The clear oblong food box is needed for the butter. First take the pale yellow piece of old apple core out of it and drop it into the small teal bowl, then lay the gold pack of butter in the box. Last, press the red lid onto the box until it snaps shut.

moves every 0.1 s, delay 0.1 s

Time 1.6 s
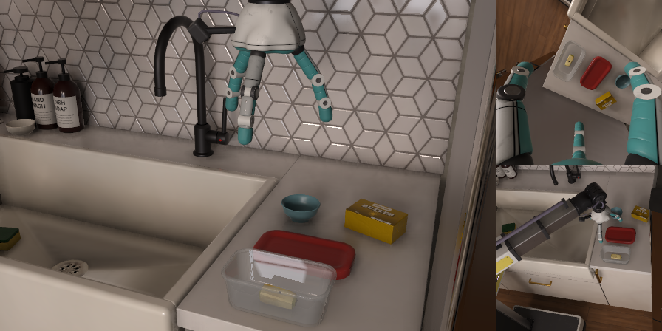C523 R508554417500600500537500593142t500418647i571541647m429541647e484492408

hold
R499500499501500497500t500504500i497498500m503498500
R497499497503500492500t500507500i494497500m506497500
R495498495505500488500t500510500i492495500m508495500
R494495494506500485500t500510500i491495500m509495500
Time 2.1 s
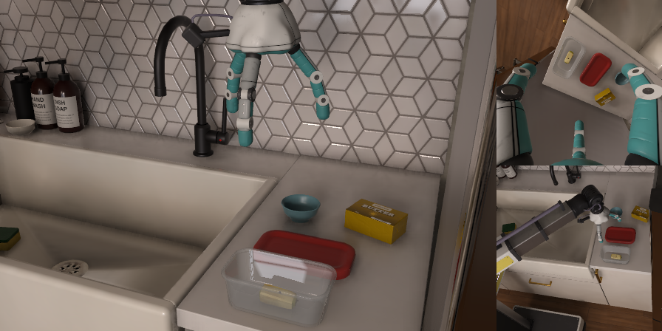C523 R508553416508600502537495593136t500424647i566538647m434538647e481492407

R494493493507500483500t500508500i491495500m509495500
R494490493507500483500t500506500i491495500m509495500
R494488493507500483500t500505500i491495500m509495500
R494486493506500483500t500506500i491495500m509495500
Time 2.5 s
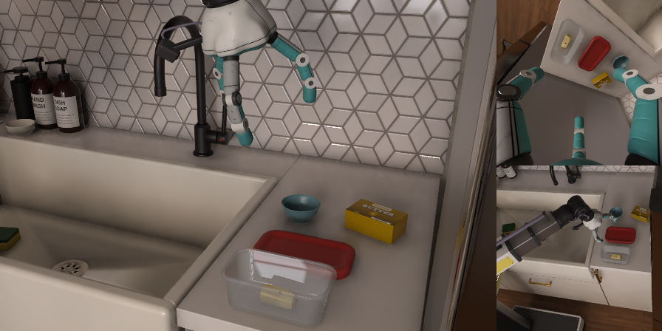C523 R506550414532594512533477592112t500435647i555532647m445532647e464492399

R494484493506500483500t500507500i491495500m509495500
R494481492506501483500t500507500i491495500m509495500
R491481487506501484500t500508500i497498500m503498500
R487482481504500486500t500508500i496498500m504498500
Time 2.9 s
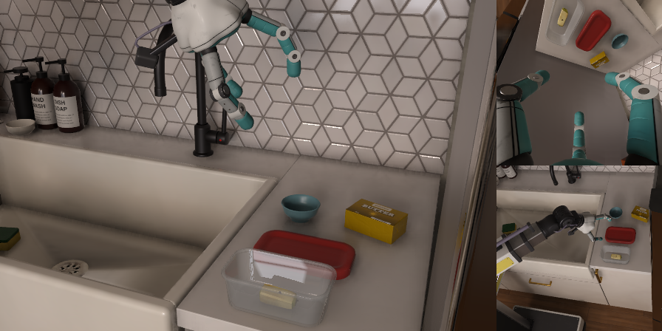C523 R504542411555581519526462589090t500443647i544526647m456526647e448492391

R484487478502501490500t500504500i500500499m500500499
R483494480500501495500t500506500i486492498m514492498
R488499486t500500499i499499500m501499500
Rt500503499
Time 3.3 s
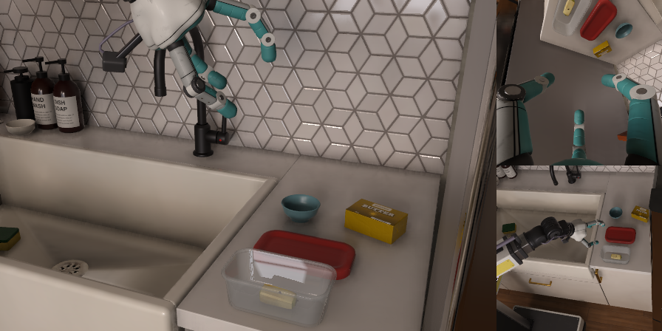C523 R497537402564574521521457588074t500451647i537522646m463522646e434492383

Rt500501500
R500500500
hold
R500502500
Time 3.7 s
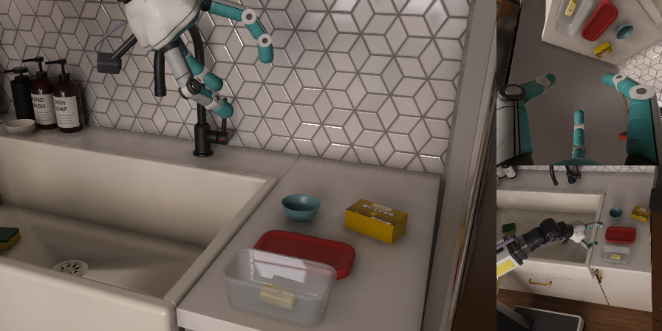C523 R497537401564574520521457588079t500452647i541524647m459524647e433492381

R500506500e500506501
R500512500e500512500
R500518500e500518500
R500523500e501521501
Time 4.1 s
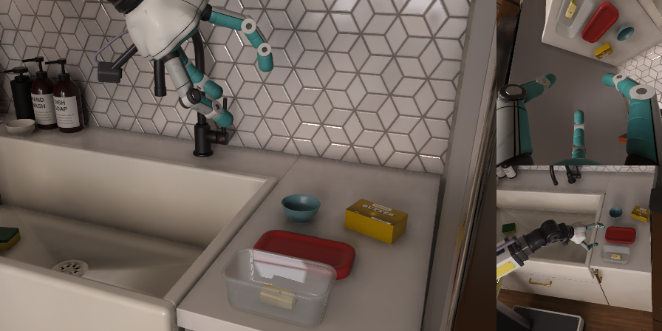C523 R497541401564574520521457588080t500452647i541524647m459524647e433495381

R500528500e503522501
R500528500e503522501
R500527500e502522501
R500525500e501522500
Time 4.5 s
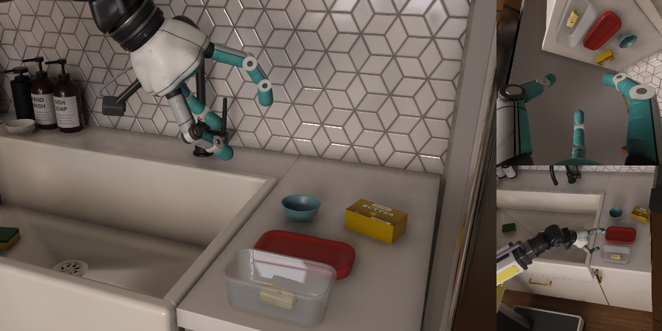C523 R497552401563575520522458588080t500452647i541524647m459524647e434505382

R500526500e501522500
R500526500e501522500
R500526500e501522500
R500525500e500522500
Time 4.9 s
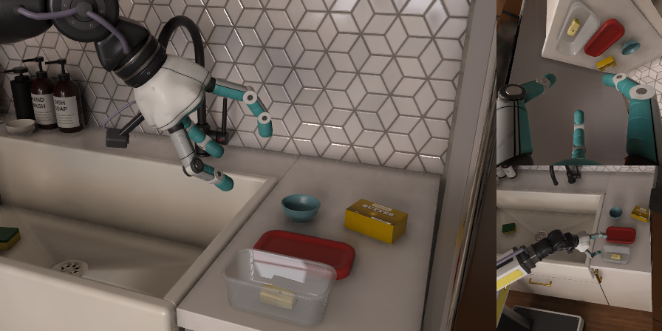C523 R497562401563575520522458588080t500452647i541524647m459524647e434515382

R500525500e500522500
R500526499e501522500
R500526499e501522500
R500525500e500522500
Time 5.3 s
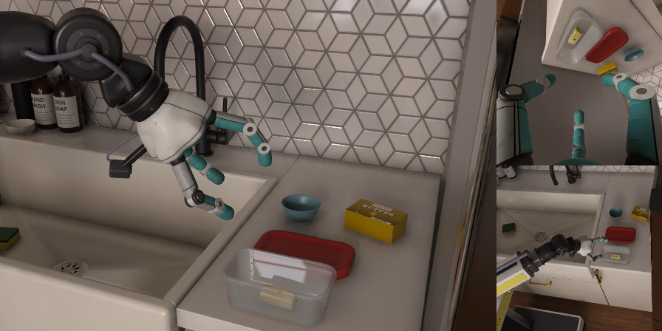C523 R497572401563575520522458588080t500452647i541524647m459524647e434525382

R500523500e499522500
R500520500e497522500
R500514500e498516500
hold
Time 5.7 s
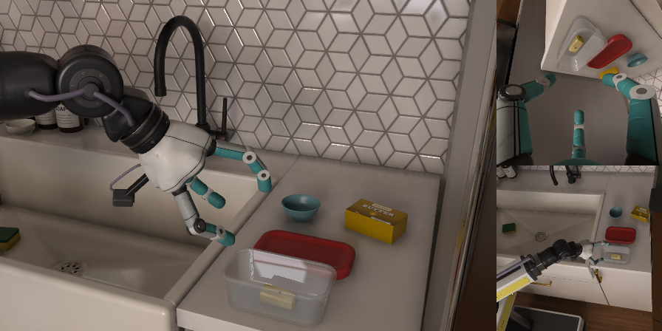C523 R497581401564574520521457588080t500452647i541524647m459524647e433535381

hold
hold
hold
R510507501498500505500
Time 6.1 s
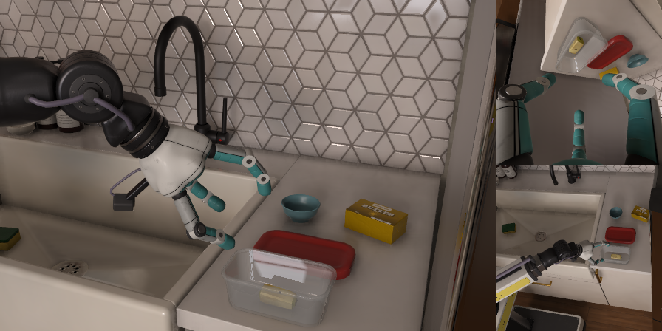C523 R497582401564574520521457588080t500452647i541524647m459524647e433536381

R519514501496500510500
R521519501495500514500
R515520501494500517500
R512519500494500518500
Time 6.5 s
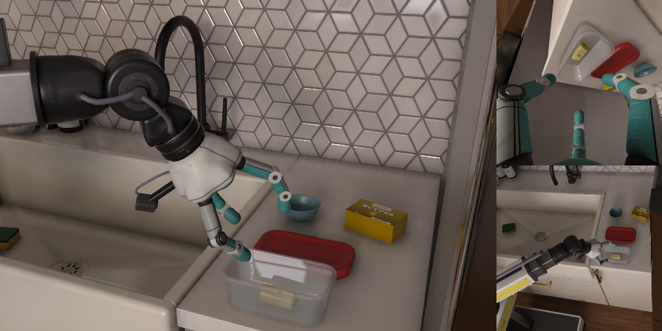C523 R503588401551584516528466590080t500452647i541524647m459524647e445536384

R512517500494500518500
R511514501494500518500
R510512501494500518500
R510509500494500518500
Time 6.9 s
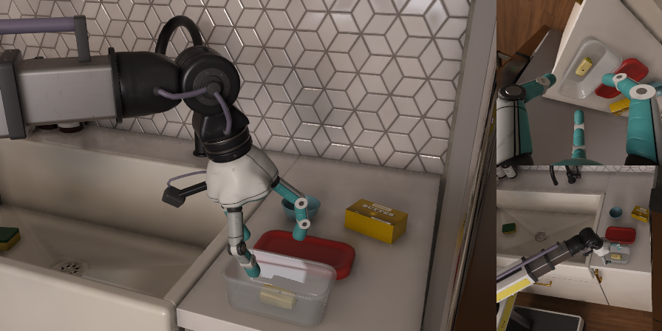C523 R507595401527596508535483592080t500452647i541524647m459524647e464536389

R510506500494500518500
R508503501495500515500
R506501501497500511500
R503499500
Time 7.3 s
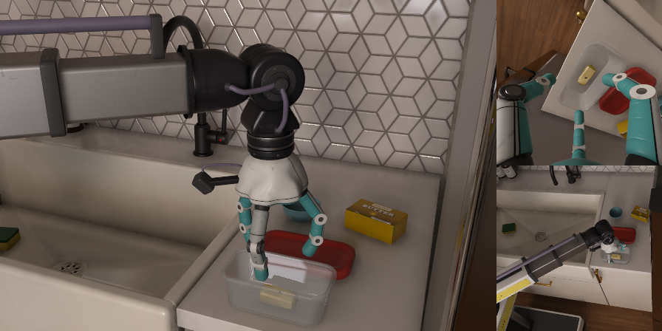C523 R511598401503600501537498593080t500452647i541524647m459524647e483536394

hold
R499500500500500500500
R500500500
R501501500
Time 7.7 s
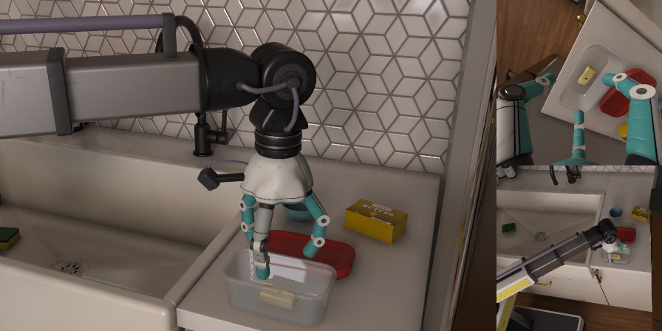C523 R511598401500600500537500593080t500452647i541524647m459524647e487536395

R500504500e501505500
R500512500e500512500
R500520500e500519500
R500526500e500522500
